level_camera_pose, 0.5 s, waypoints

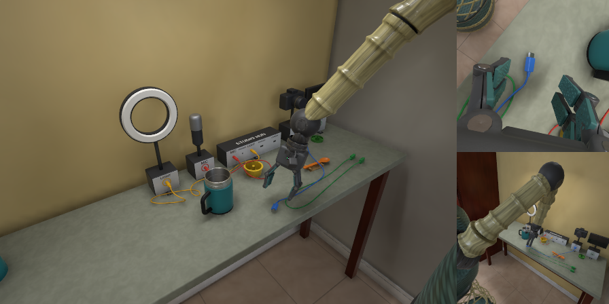R 146 553 693, -29 95 -12, -82 -18 54, 75. Base. Camera 624, -2 51 86, 100 4 0
R537638423471595488418482554075 B500500500

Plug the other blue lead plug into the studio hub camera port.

R533637423500600500408500539075
